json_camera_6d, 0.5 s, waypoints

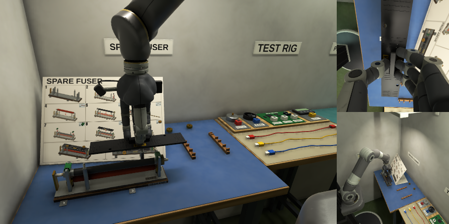R -83 63 561, -3 92 39, -27 -39 88, 10, tips 0 -18 176, 30 15 178, 0 15 178, -30 14 178. Camera 440, 3 -92 -39
{"arm": {"position": [-0.083, 0.063, 0.561], "rotation": [-0.961, 0.084, -0.263, -0.275, -0.385, 0.881], "gripper": 0.010, "thumb": [0.000, -0.018, 0.176], "index": [0.030, 0.015, 0.178], "middle": [0.000, 0.015, 0.178], "ring": [-0.030, 0.014, 0.178]}}

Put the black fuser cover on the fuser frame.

{"arm": {"position": [-0.151, 0.081, 0.548], "rotation": [-0.961, 0.078, -0.267, -0.276, -0.388, 0.880], "gripper": 0.000, "thumb": [0.000, -0.009, 0.172], "index": [0.030, 0.011, 0.177], "middle": [0.000, 0.011, 0.177], "ring": [-0.030, 0.009, 0.177]}}
